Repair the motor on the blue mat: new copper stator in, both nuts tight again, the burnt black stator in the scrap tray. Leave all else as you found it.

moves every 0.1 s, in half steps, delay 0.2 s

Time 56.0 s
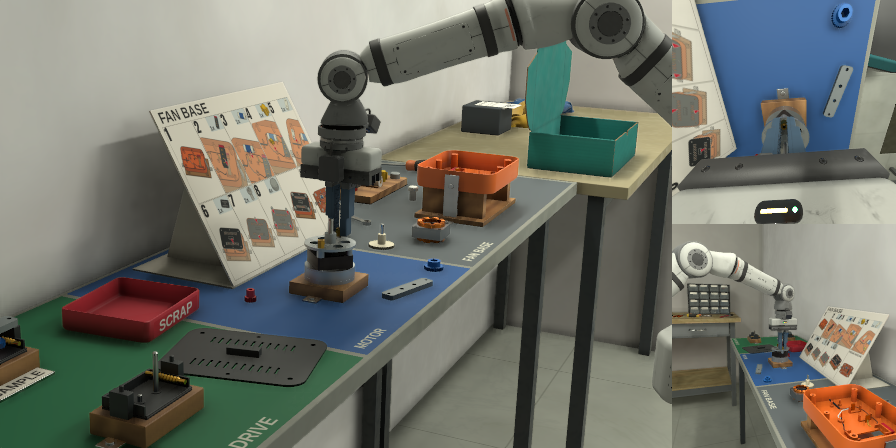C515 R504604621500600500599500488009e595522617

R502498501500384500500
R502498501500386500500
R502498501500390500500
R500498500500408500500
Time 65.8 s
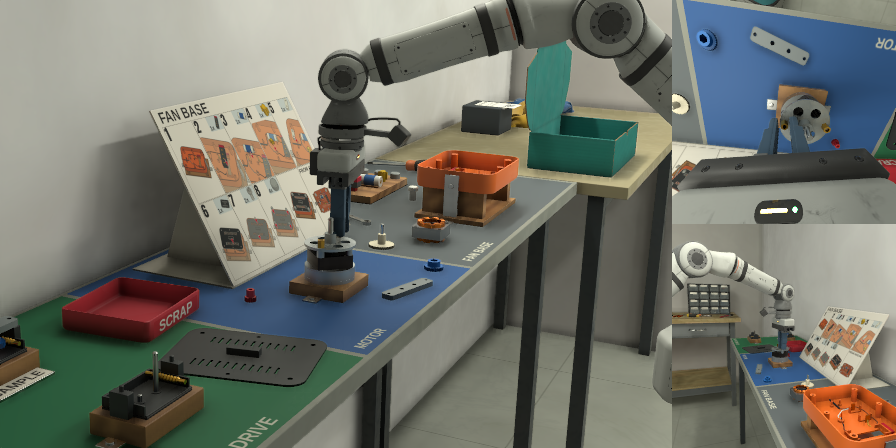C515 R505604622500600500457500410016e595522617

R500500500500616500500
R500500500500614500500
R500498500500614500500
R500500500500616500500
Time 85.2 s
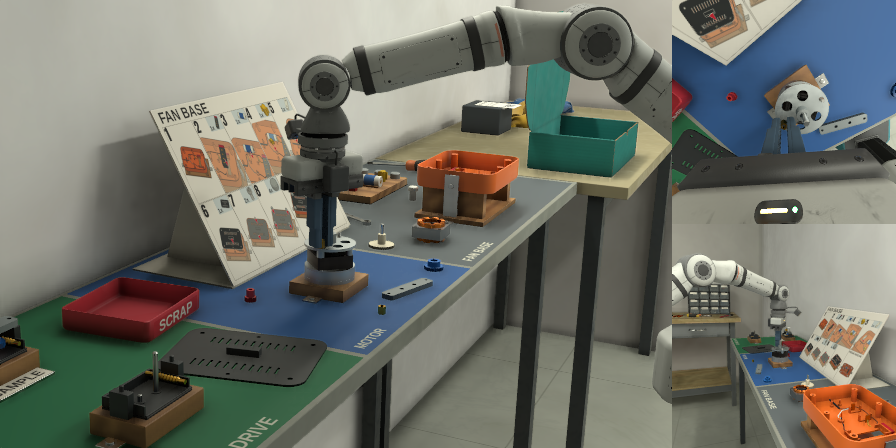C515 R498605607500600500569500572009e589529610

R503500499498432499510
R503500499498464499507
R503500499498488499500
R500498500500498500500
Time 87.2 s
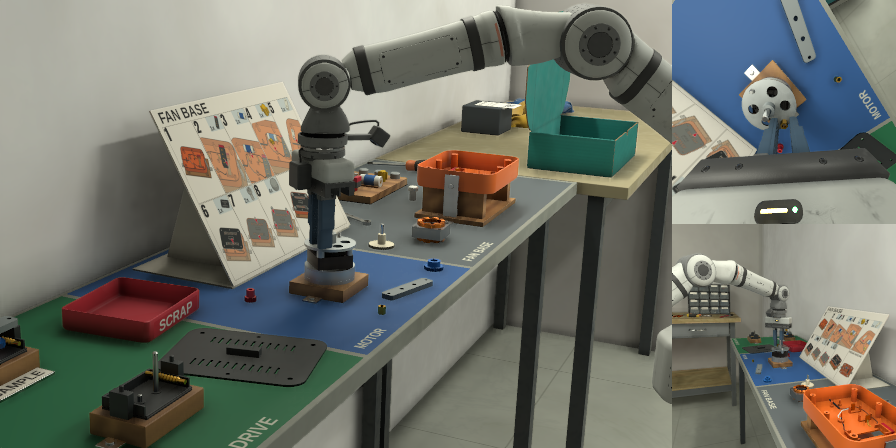C515 R498605607500600500527500404016e590529610

R500500500500614500500
R500500500500614500500
R500500500500616500500
R500500500500616500500
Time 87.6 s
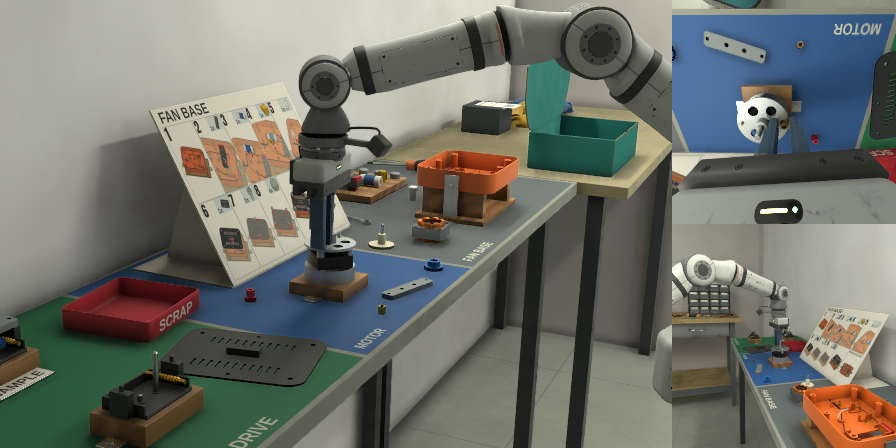C515 R498605607500600500447500415016e589529610

R502498501500616500500
R500500500500616500500
R500500500500616500500
R500500500500614500500
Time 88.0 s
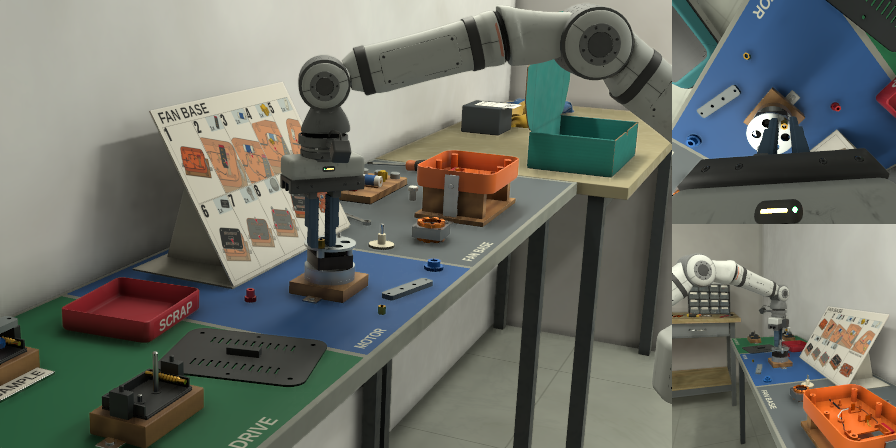C515 R498605607500600500401500484016e589529610

R500498500500610500500
R500498500500592500500
R500500500500568500500
R502500501500538500500
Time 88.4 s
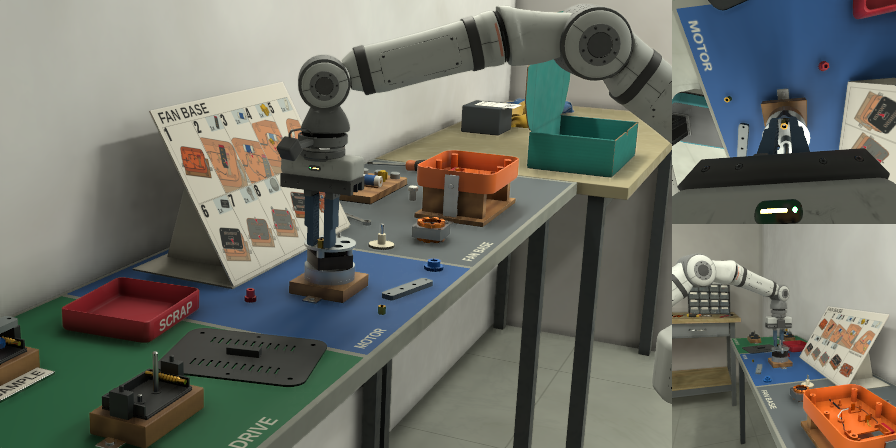C515 R498605607500600500418500557016e589529611

hold
R500500500
R500500500502500501485
hold
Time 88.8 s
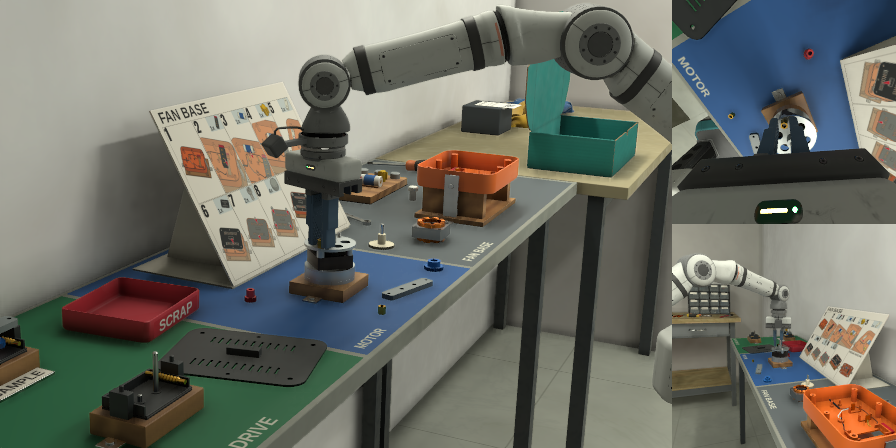C515 R498605607500600500428500570016e589529611

R501498498500500500500
hold
hold
hold
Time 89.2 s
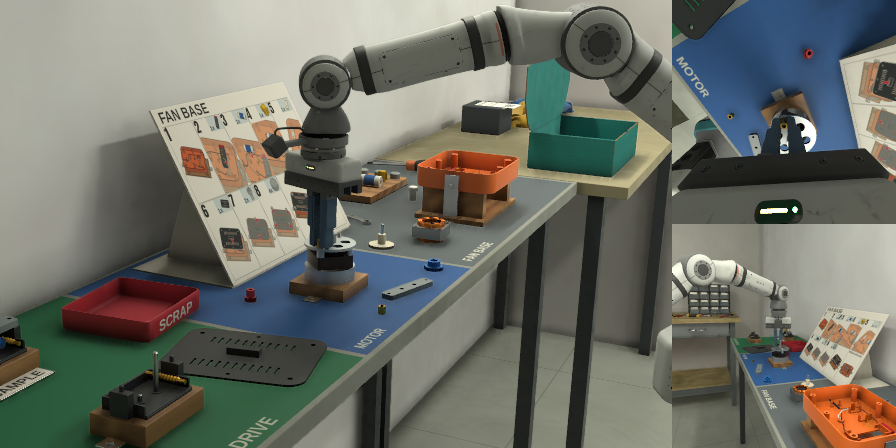C515 R498605608500600500429500570009e590529610

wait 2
R501500498500456500500
R501500498500414500500
R501500498498394499500
R501500498498392499500
R501500498500392500500
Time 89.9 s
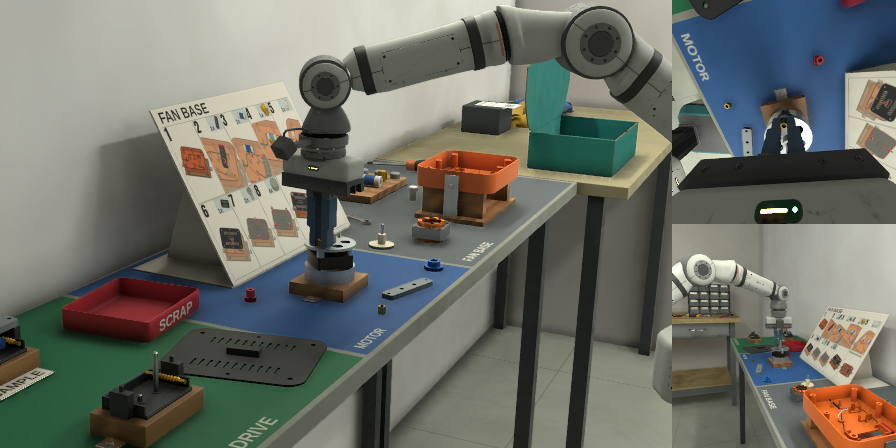C515 R498605608500600500404500529009e590529610

R501500498500392500500
R501500498500394500500
R501500498500394500500
R501500498498392499500
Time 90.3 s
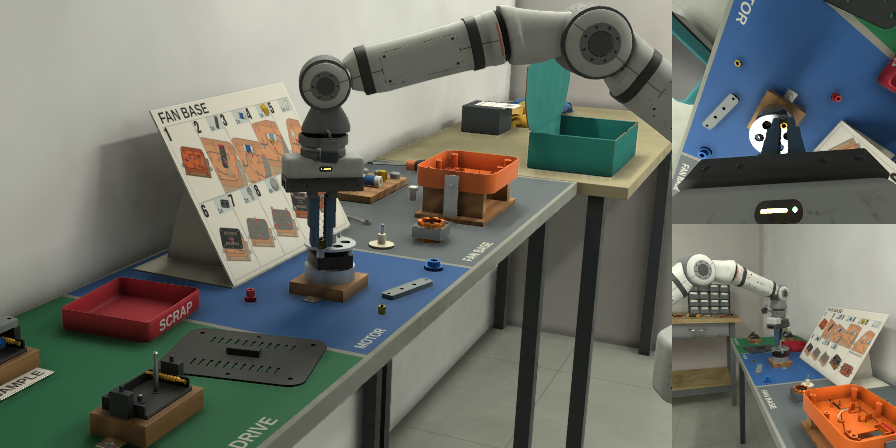C515 R498605608499600500408500462009e590529610

R501500498500392500500
R503500499500392500500
R503500499501394498500
R503500499501394498500
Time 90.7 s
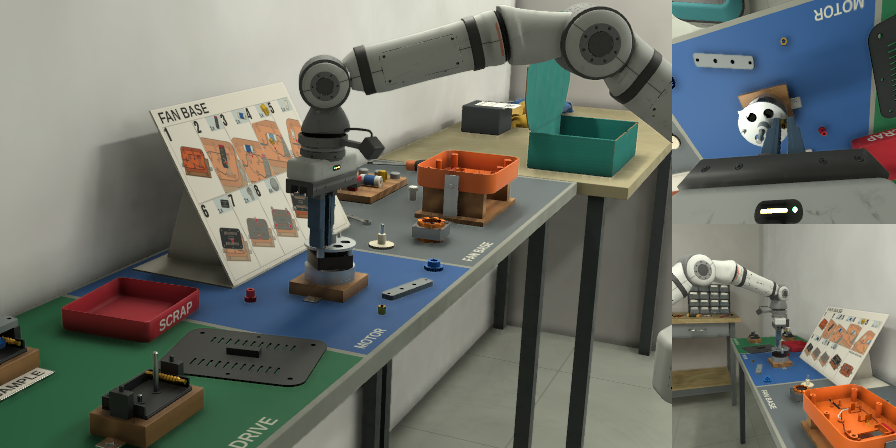C515 R498605607499600500461500408009e590529610

R503500499501394498500
R503500499500394500500
R503500499500394500500
R502500501501392498500
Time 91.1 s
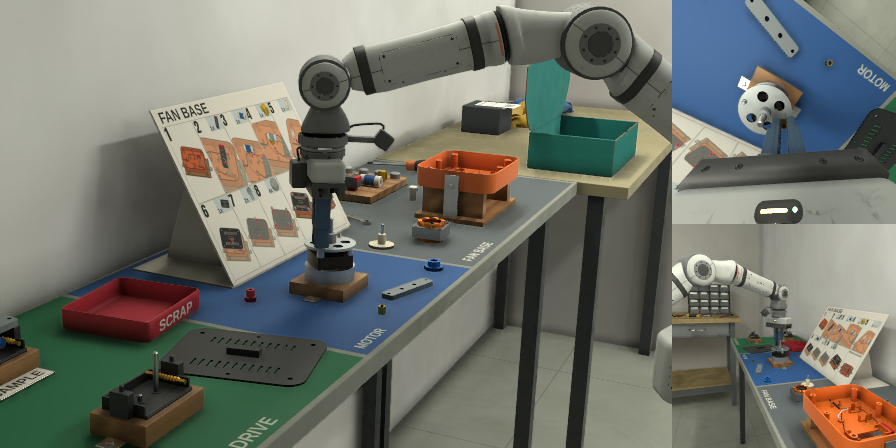C515 R498605607499600500536500407009e590529610

R502500501500392500500
R502500501500394500500
R502500501500394500500
R502500501500394500500
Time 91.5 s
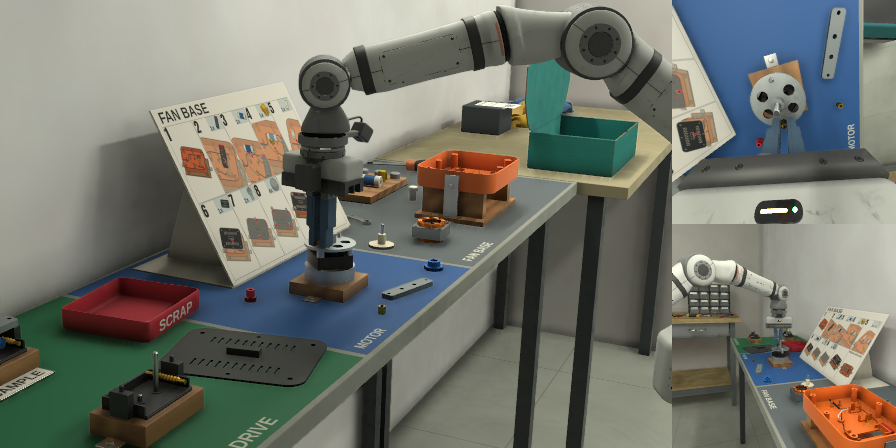C515 R498605607500600500591500459009e590529610

R502500501500394500500
R502500501500394500500
R502500501500394500500
R500500500500392500500
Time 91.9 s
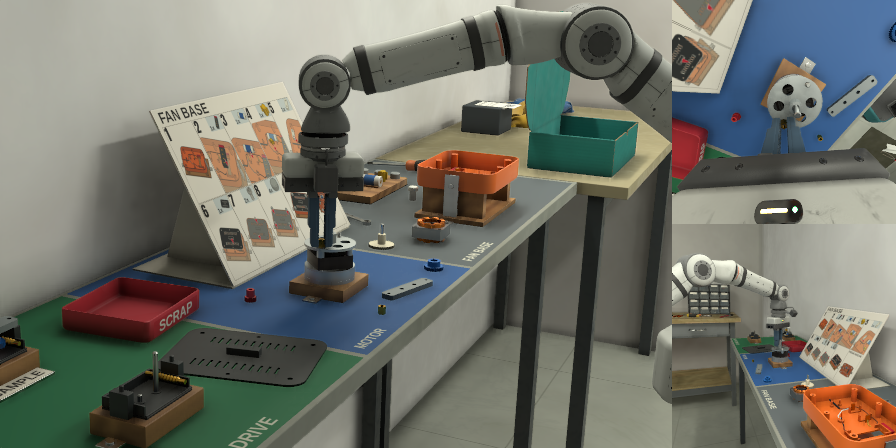C515 R498605607500600500594500534009e590529610

R500500500500396500500
R500500500500414500500
R500500500500436500510
R500500500500464500507
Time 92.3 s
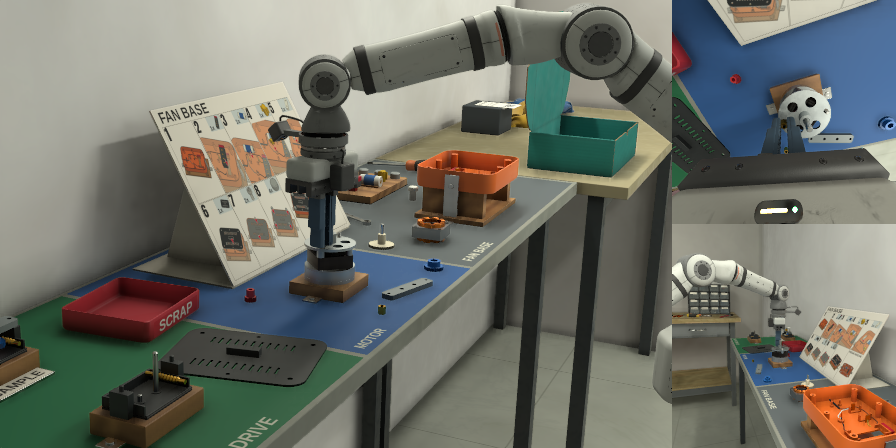C515 R498605607500600500540500592009e590529610

R500500500500486500500
hold
R500498500500508500500
R500498500500548500500
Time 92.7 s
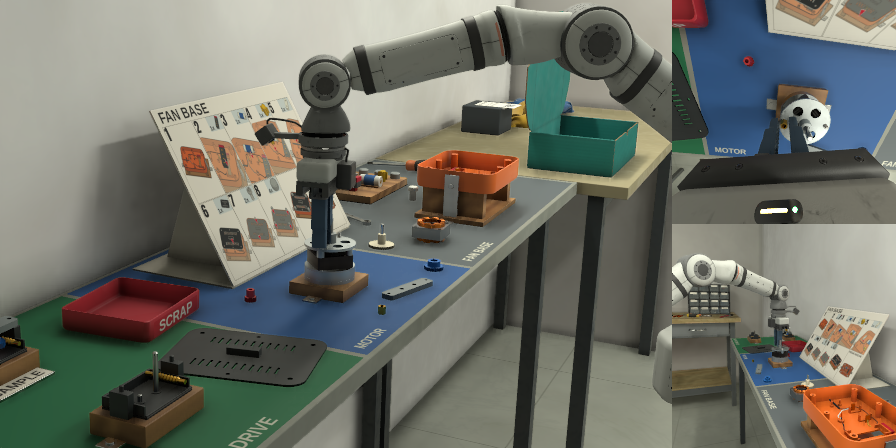C515 R498605607500600500524500597016e590529610

R500500500500588500500
R500500500500610500500
R500500500500616500500
R500500500500616500500
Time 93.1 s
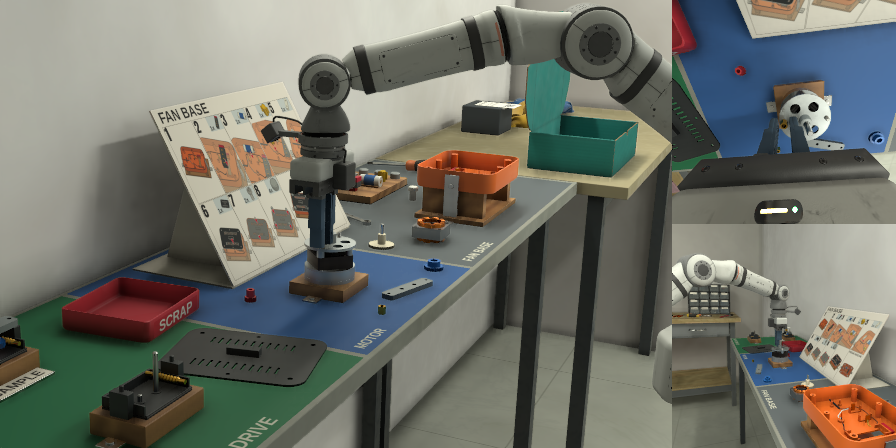C515 R498605607500600500562500579016e589529611

R500500500500616500500
R500498500500616500500
R500498500501614498500
R500500500501614498500
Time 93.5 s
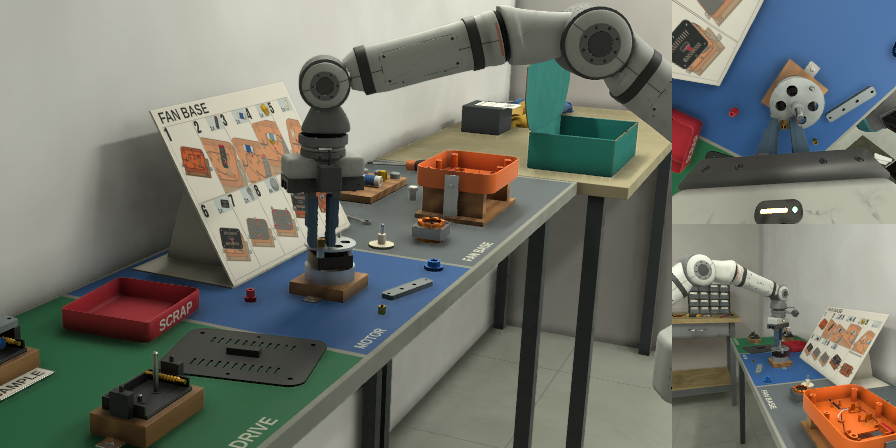C515 R498605607500600500600500506016e590529611

R500500500500616500500
R502500501500616500500
R502498501500616500500
R500500500500616500500
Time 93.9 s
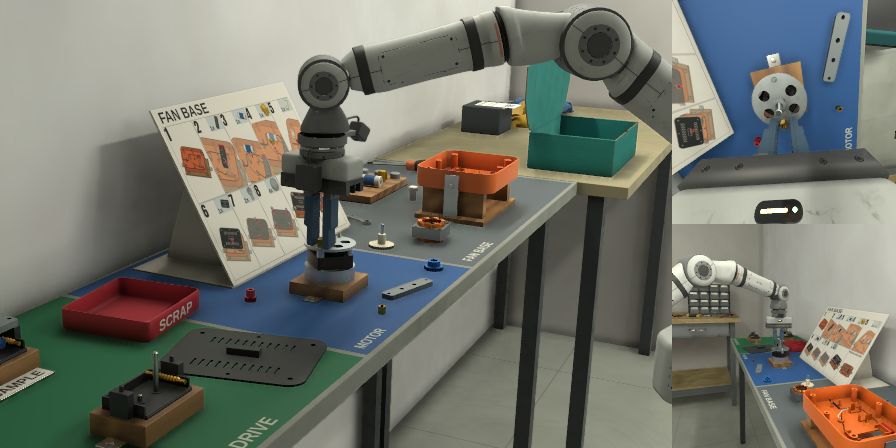C515 R498604607500600500564500423016e590529611

R500500500500614500500
R500500500500614500500
R500500500500616500500
R501498498500616500500
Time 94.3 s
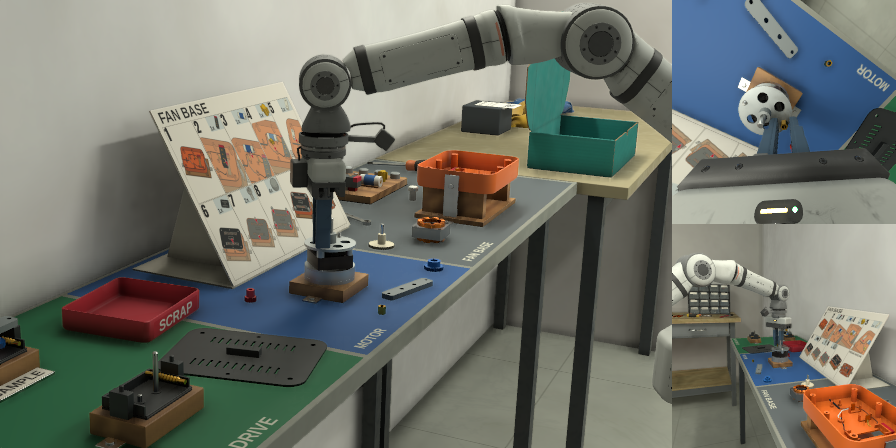C515 R498605607500600500496500400016e590529611

R501498498500616500500
R500500500501616498500
R500500500500614500500
R500500500500614500500
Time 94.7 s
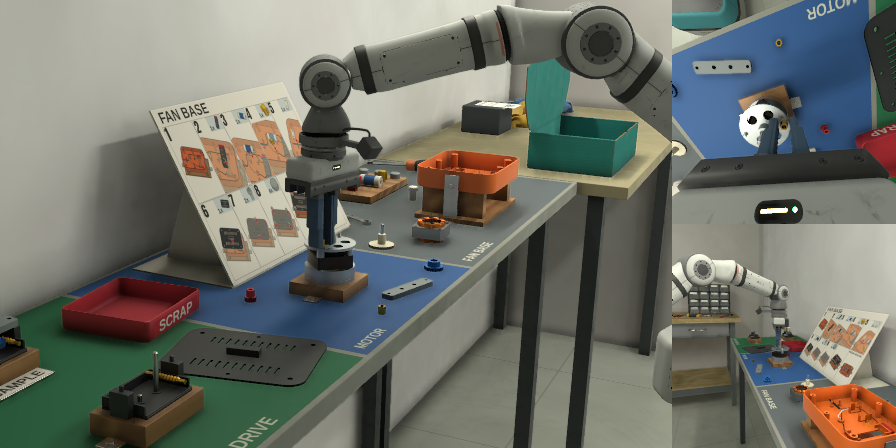C515 R498604607500600500423500436016e589529610

R500498500500616500500
R500500500500616500500
R500500500500612500500
R502500501500592500500
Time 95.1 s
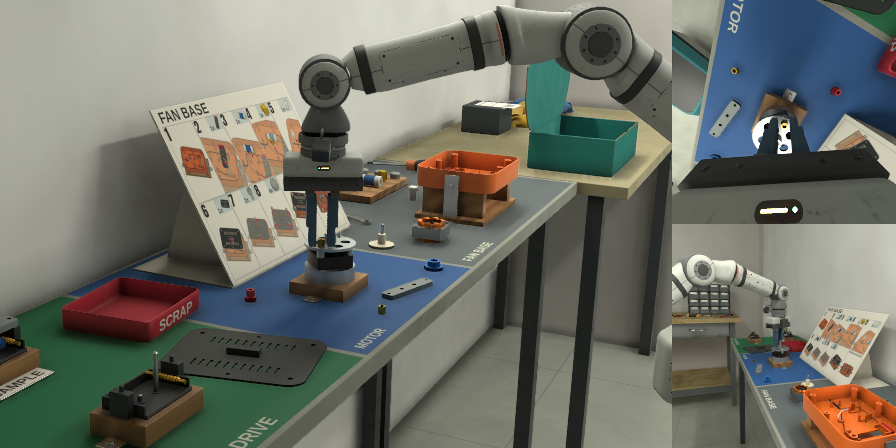C515 R498604607500600500401500514016e589529610

R500500500500568500500
R500500500500538500500
hold
hold
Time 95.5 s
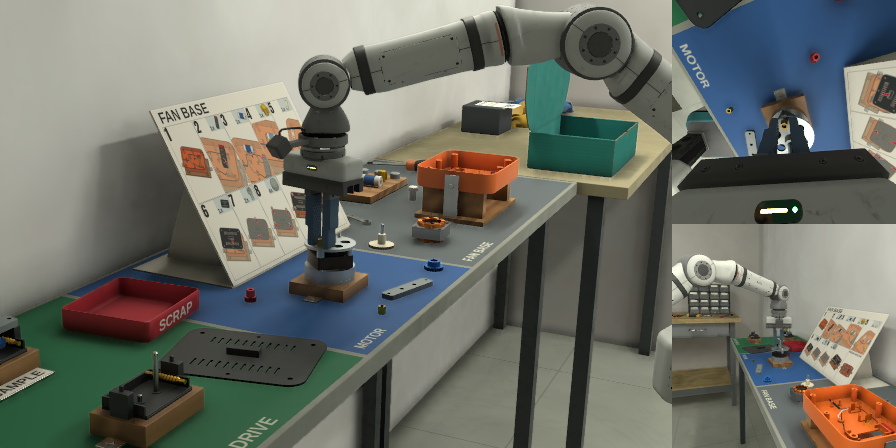C515 R498605607500600500427500568016e589529611

R500500500500500500484
hold
hold
hold
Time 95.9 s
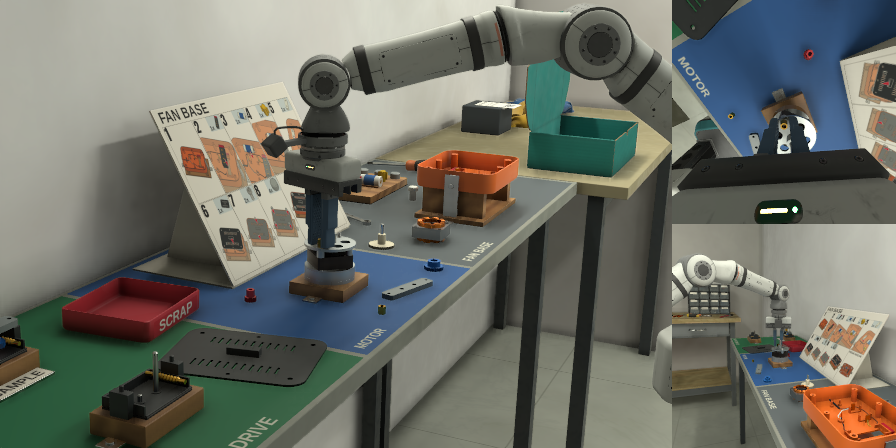C515 R498605607500600500428500570013e589529611

hold
hold
R500500500500452500500
R500500500500406500500
R500500500500386500500
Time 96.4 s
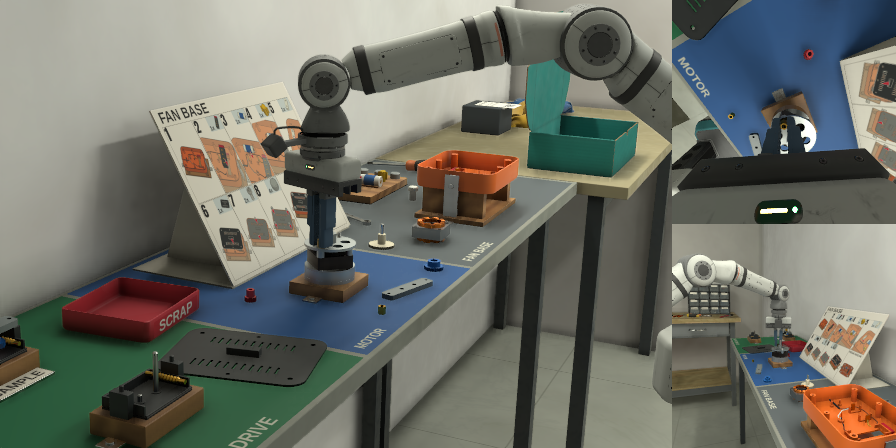C515 R498605607500600500420500561009e589529611

R500500500500386500500
R500500500500384500500
R500500500500384500500
R500500500500386500500
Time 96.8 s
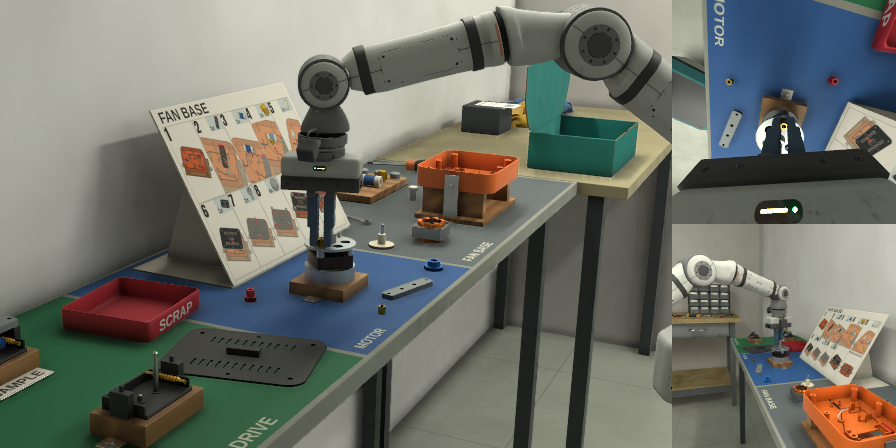C515 R498605607500600500400500493009e589529610

R500500500500386500500
R500500500500384500500
R500500500500384500500
R500500500498384499500
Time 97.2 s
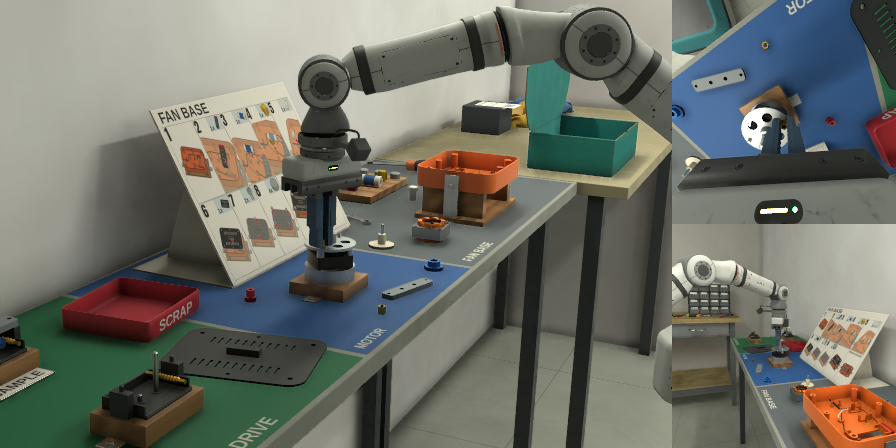C515 R498604607500600500439500421009e589529610

R500500500498384499500
R500500500498384499500
R500500500498386499500
R500500500498386499500
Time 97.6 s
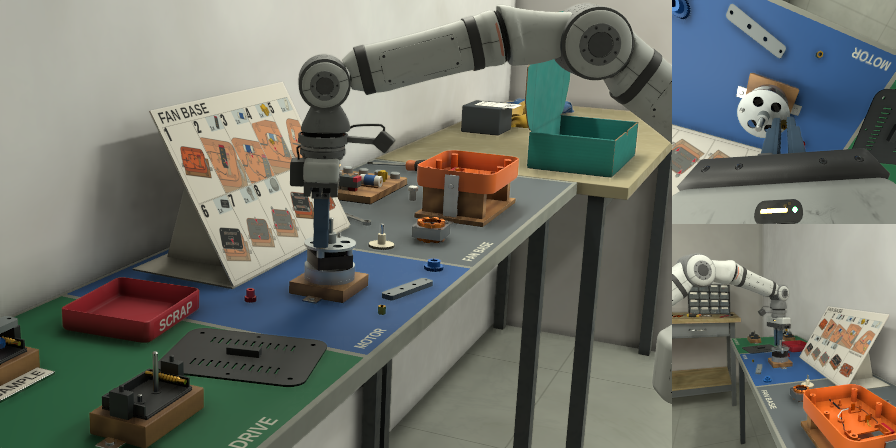C515 R498604607500600500518500402009e590529610

R500500500500384500500
R500500500500384500500
R500500500500384500500
R500500500500384500500
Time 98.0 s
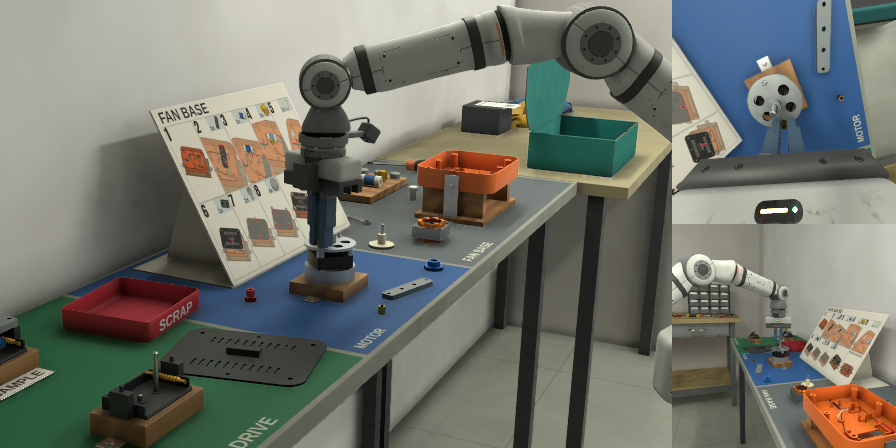C515 R498604607499600500585500447009e590529610

R500500500500386500500
R500500500500386500500
R500500500500384500500
R500500500500384500500
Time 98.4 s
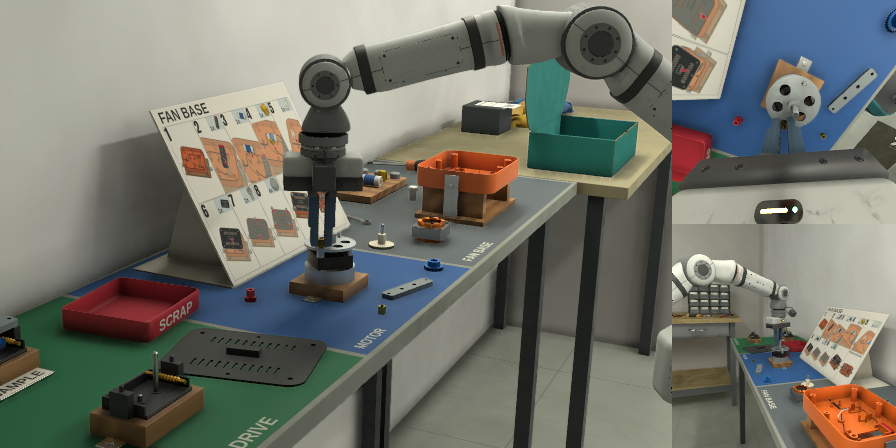C515 R498604607500600500593500537009e590529611

R500500500500388500500
R500500500500408500500
R500500500500432500510
R500500500500462500507
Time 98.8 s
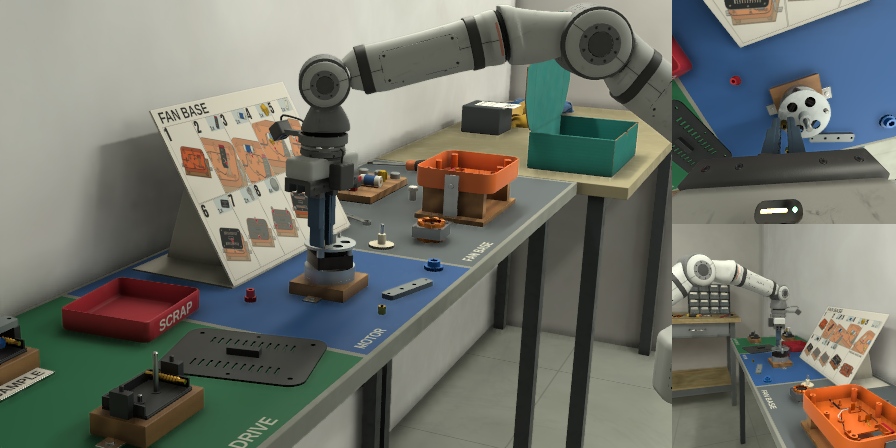C515 R498604607500600500546500589009e590529611

hold
hold
R500498500500508500500
R500498500500548500500
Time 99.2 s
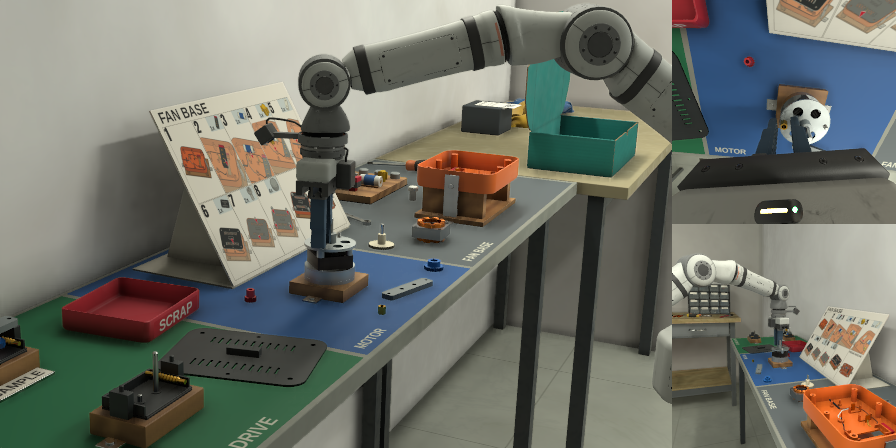C515 R498604607500600500524500597016e589529611

R503500499500590500500
R503500499500610500500
R500498500500614500500
R498498499500616500500
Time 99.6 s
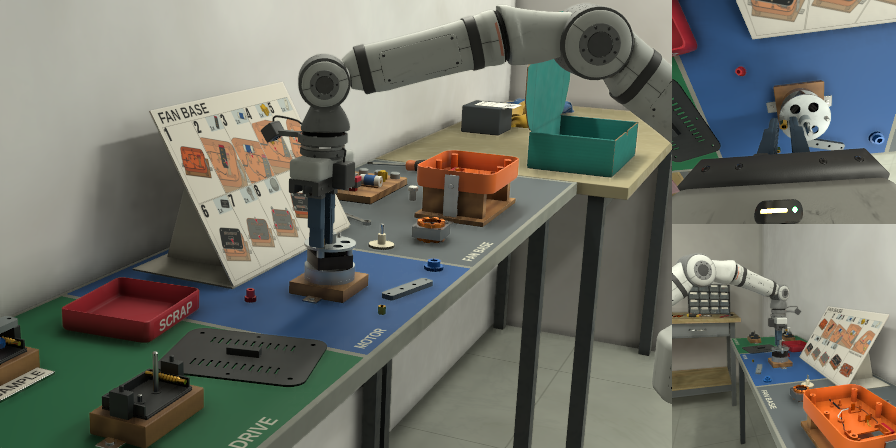C515 R498604607500600500562500578016e590529611

R500500500501616498500
R500500500501616498500
R500500500500614500500
R502500501500614500500
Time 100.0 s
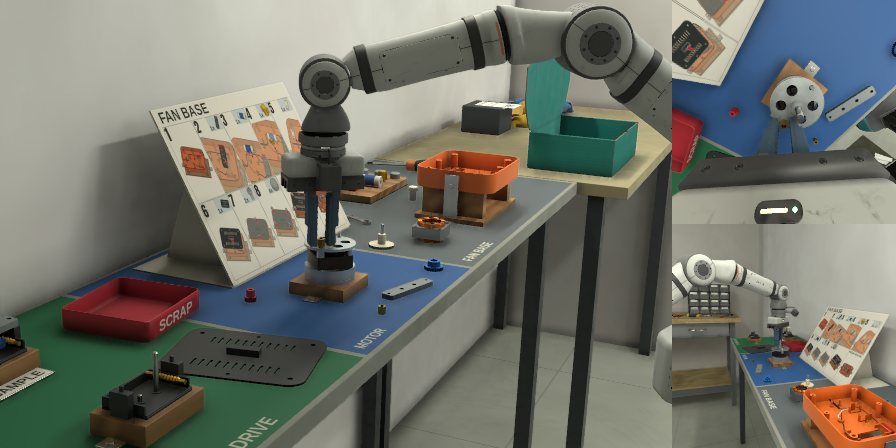C515 R498604607500600500600500506016e589529610

R502500501500616500500
R500500500500616500500
R500498500500616500500
R500498500500616500500
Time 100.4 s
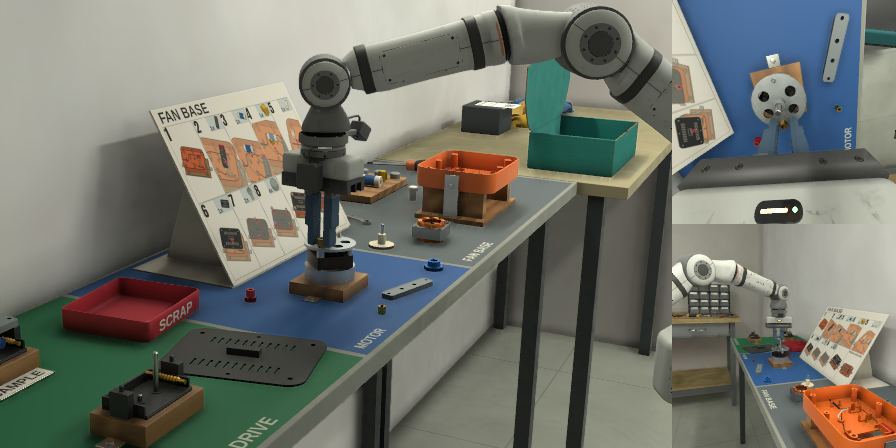C515 R498604607500600500571500430016e590529611

R500500500500616500500
R500500500501614498500
R500498500501614498500
R500500500500616500500
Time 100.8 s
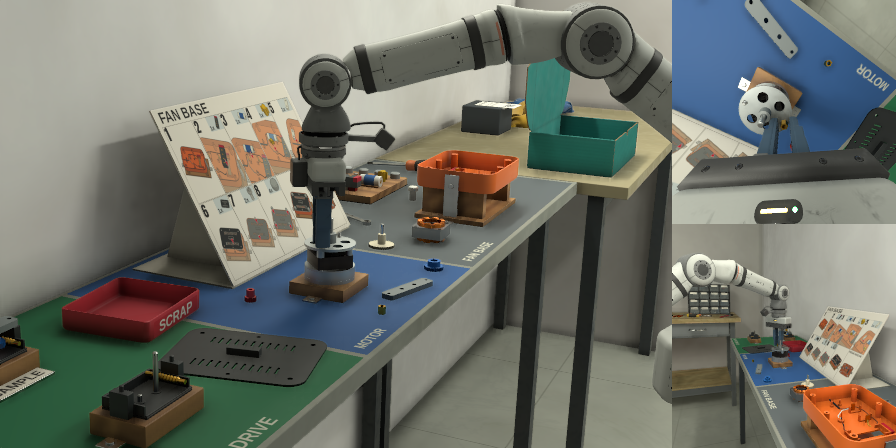C515 R498604607500600500496500400016e590529610

R501500498500616500500
R500500500500616500500
R500500500500614500500
R502500501500614500500
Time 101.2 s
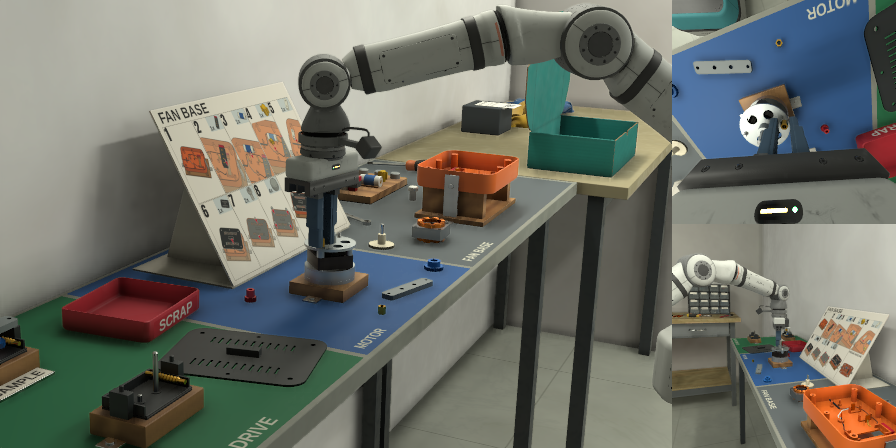C515 R498604607500600500423500436016e589529610

R500498500500616500500
R500500500500616500500
R500500500502612501500
R500500500502592501500
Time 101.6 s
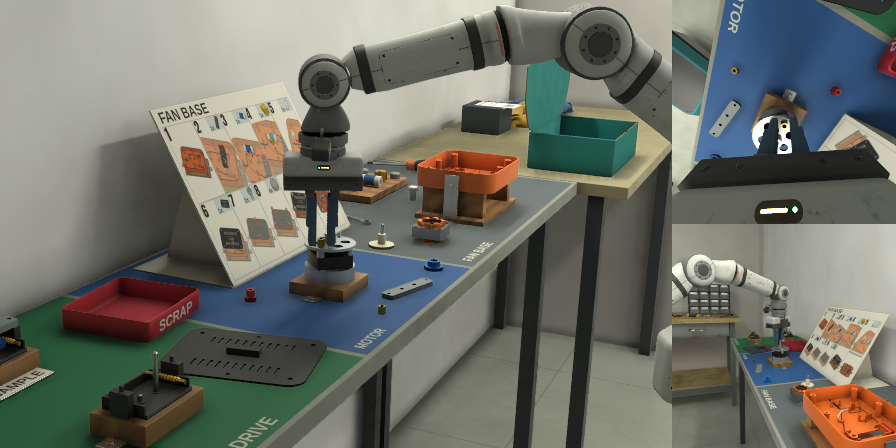C515 R498604607500600500401500514016e589529611

R501498498500568500500
R500500500500538500500
hold
hold
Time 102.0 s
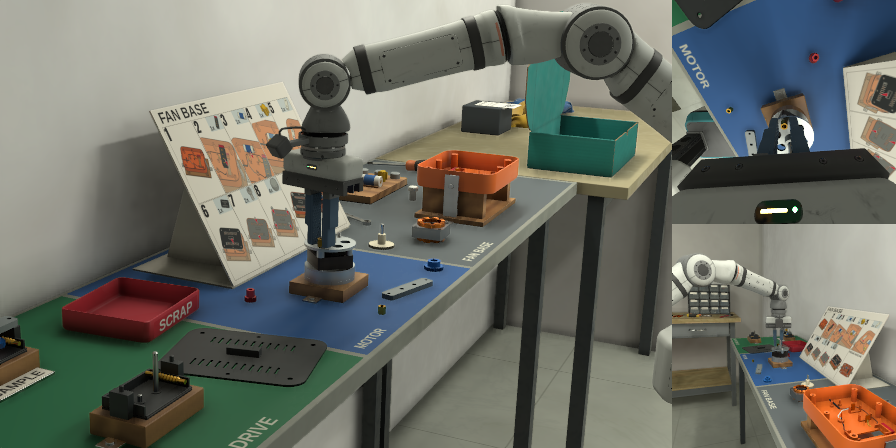C515 R498604607500600500427500568016e590529610

R500500500500500500484
hold
hold
hold
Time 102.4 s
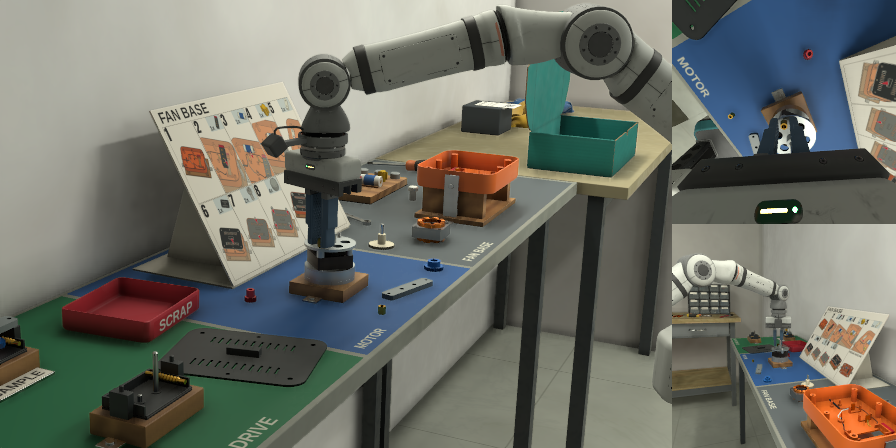C515 R498604607500600500429500570011e589529610

hold
hold
R500498500500452500500
R500498500500406500500
R500498500500386500500
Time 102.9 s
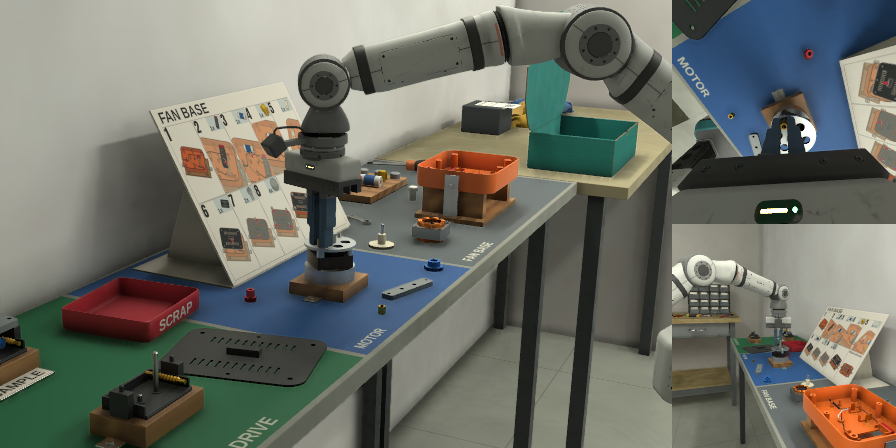C515 R498604607500600500426500568009e589529610

R500498500498386499500
R500498500498386499500
R500498500500384500500
R500498500500384500500
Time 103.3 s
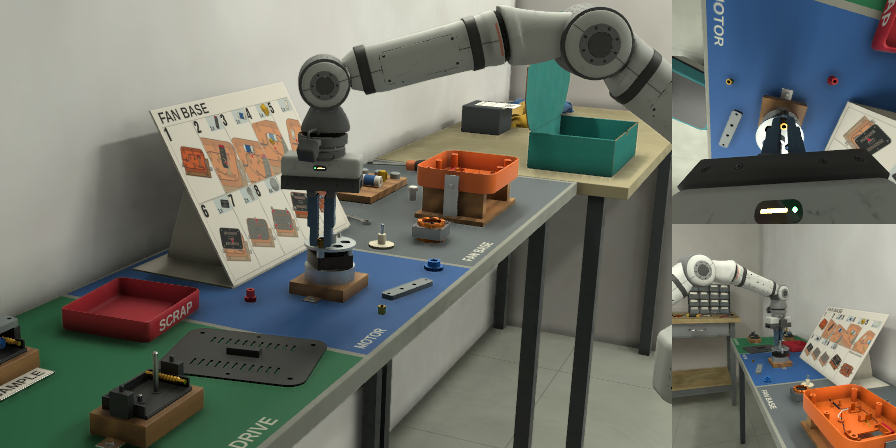C515 R498604607500600500402500483009e589529610

R500498500500384500500
R500498500500384500500
R500498500500384500500
R500498500500386500500
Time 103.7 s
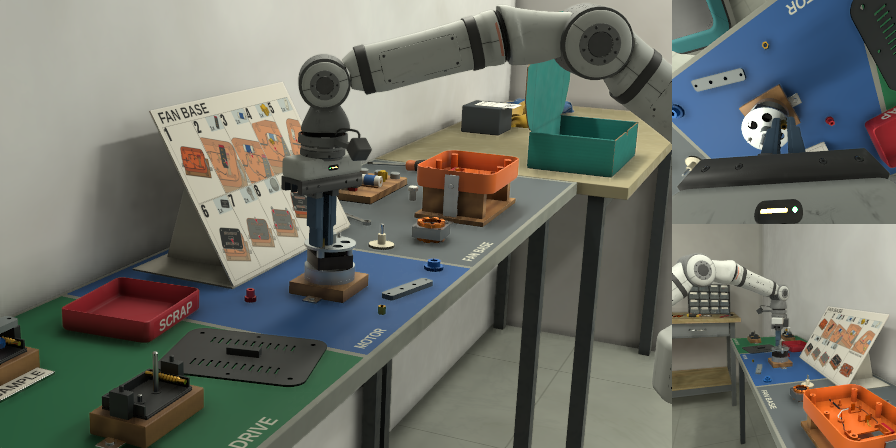C515 R498604607500600500439500421009e590529610

R500498500500386500500
R500498500500384500500
R500498500500384500500
R500498500500384500500
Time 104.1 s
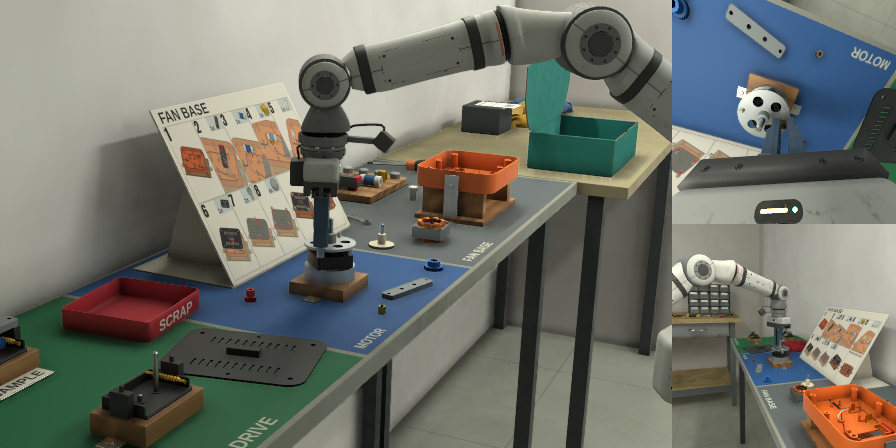C515 R498604607500600500528500404009e590529610

R500498500500386500500
R500498500500386500500
R500498500500384500500
R500498500500384500500
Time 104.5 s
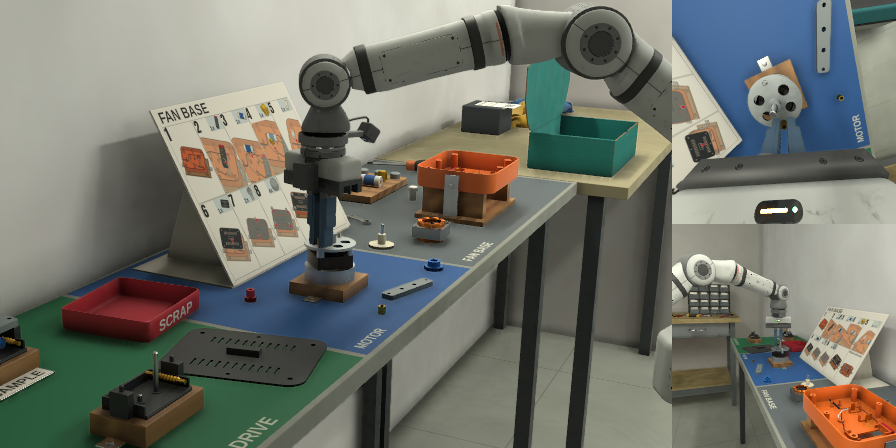C515 R498604607500600500585500447009e590529610

R500498500500384500500
R500498500500384500500
R500498500500384500500
R500498500500386500500
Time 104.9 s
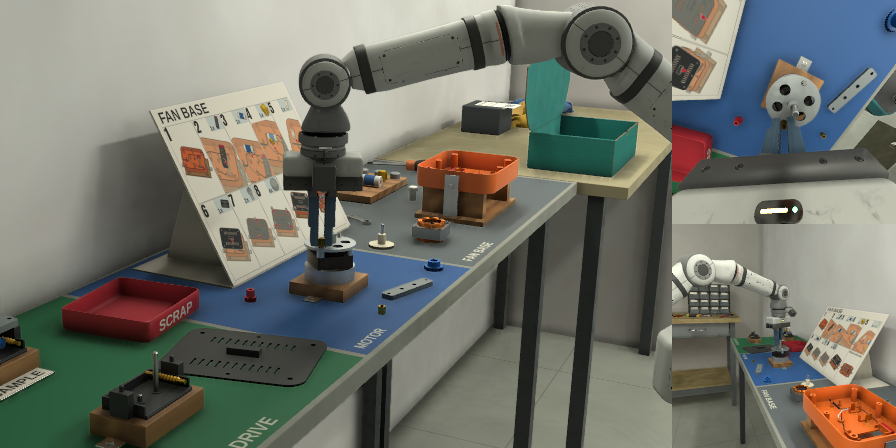C515 R498604607500600500593500538009e590529610

R500498500500390500500
R500498500500406500500
R500498500500430500510
R500498500500462500506
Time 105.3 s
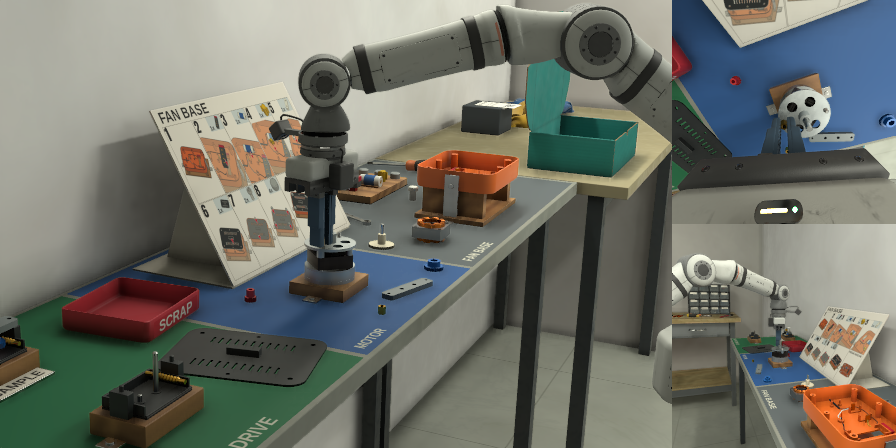C515 R498604607500600500547500589009e589529610

hold
hold
R503500499500508500500
R502500501500546500500
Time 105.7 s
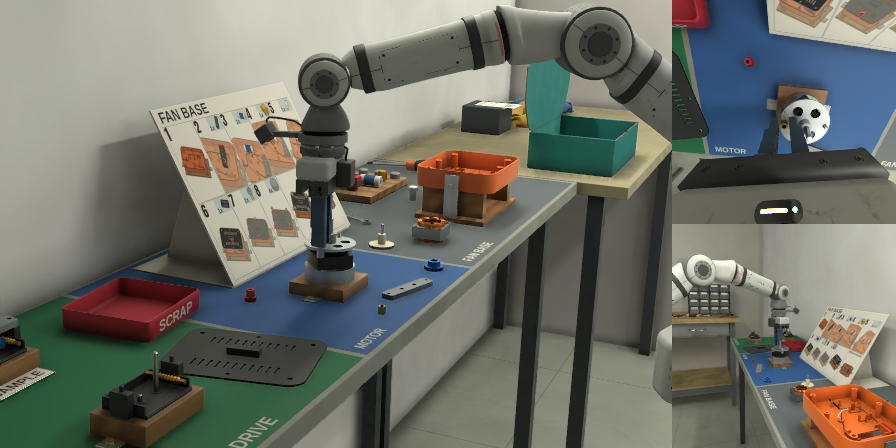C515 R498604607500600500524500597015e589529610

R500500500500588500500
R500500500500612500500
R500500500500616500500
R500500500500616500500
